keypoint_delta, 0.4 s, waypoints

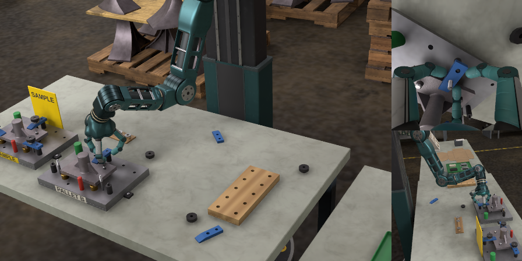R -372 1028 1557, 1 100 -2, 83 -2 -56, 40, tips 0 -30 136, 24 14 135, -24 14 135. Base. Camera 1080, -4 52 85, 100 8 0

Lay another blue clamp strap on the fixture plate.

R502466497493498508501500503t500501501i501500501m499500501
